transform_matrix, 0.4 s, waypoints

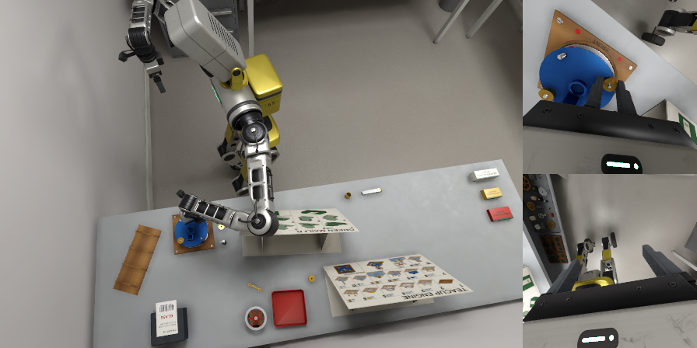R 290 -200 330, 0 0 -100, 0 -100 0, 110. L 346 322 67, -1 0 -100, -100 -7 1, 23. Base. Camera 247 686 1329, -16 -33 -93, -92 40 2
right matrix: 1.000 -0.005 0.000 0.290 -0.005 -1.000 0.000 -0.200 0.000 0.000 -1.000 0.330; gripper: 0.110
left matrix: 0.075 -0.997 -0.007 0.346 -0.997 -0.075 0.004 0.322 -0.005 0.007 -1.000 0.067; gripper: 0.023
base: 0.000 0.000 0.000

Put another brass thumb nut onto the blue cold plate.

right matrix: 1.000 -0.006 0.001 0.290 -0.006 -1.000 0.001 -0.200 0.001 -0.001 -1.000 0.330
left matrix: 0.075 -0.997 -0.007 0.346 -0.997 -0.075 0.004 0.322 -0.005 0.007 -1.000 0.069; gripper: 0.038
